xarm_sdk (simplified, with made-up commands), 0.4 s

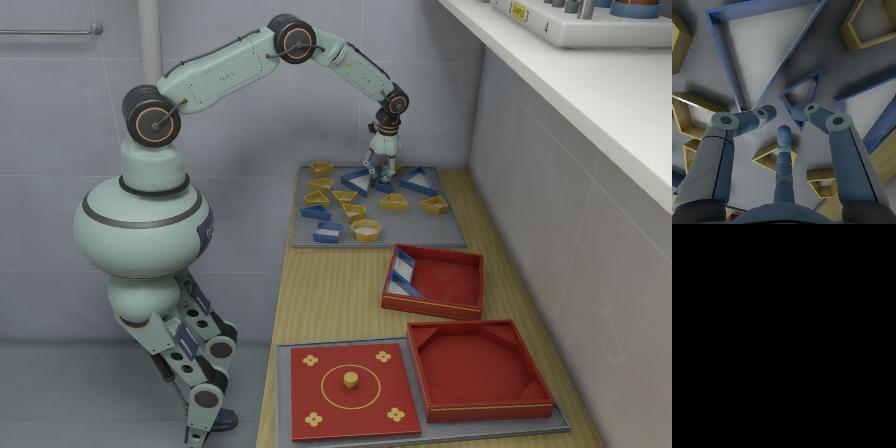R 558 292 69, -6 15 -99, 99 -7 -7, 21, tips 0 -19 146, 16 9 147, -15 9 146. Base. Camera 392 -1236 773, 2 87 -50, 100 -1 1
arm.set_servo_cartesian([557.6, 292.2, 69.1, -175.7, -8.4, 85.4])
arm.set_gripper_position(124)
arm.move_thumb(0.0, -18.6, 146.2)
arm.move_index(15.9, 9.2, 146.8)
arm.move_middle(-15.4, 9.4, 146.3)
base.move(0.0, 0.0, 0.0)

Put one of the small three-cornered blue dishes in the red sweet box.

arm.set_servo_cartesian([557.6, 295.7, 67.4, -175.8, -8.6, 85.4])
arm.move_thumb(0.0, -18.4, 146.2)
arm.move_index(16.0, 9.1, 146.8)
arm.move_middle(-15.6, 9.3, 146.3)
